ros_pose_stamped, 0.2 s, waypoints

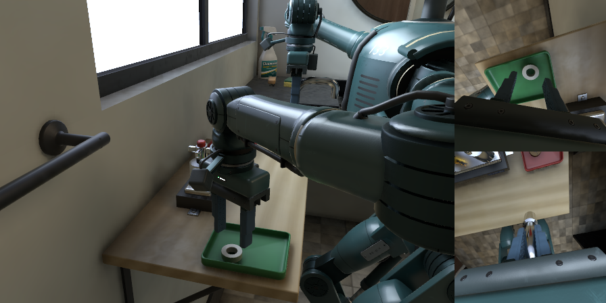R 275 -101 185, 0 0 -100, 1 -100 0, 18. L 335 307 54, -1 0 -100, 87 -50 -1, 49. Base. Camera 229 762 392, 23 -89 -38, -97 -26 1
right_pose: {position: {x: 0.2749, y: -0.1014, z: 0.1848}, orientation: {x: -1.000, y: -0.006, z: 0.002, w: 0.002}}
right_gripper: {position: 0.0175}
left_pose: {position: {x: 0.3353, y: 0.3069, z: 0.0541}, orientation: {x: -0.866, y: -0.501, z: 0.005, w: 0.004}}
left_gripper: {position: 0.0487}
base: {forward: 0.0000, left: 0.0000, turn_left: 0.000}

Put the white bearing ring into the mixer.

right_pose: {position: {x: 0.2748, y: -0.1013, z: 0.1852}, orientation: {x: -1.000, y: -0.006, z: 0.003, w: 0.002}}
right_gripper: {position: 0.0000}
base: {forward: 0.0002, left: 0.0000, turn_left: 0.000}
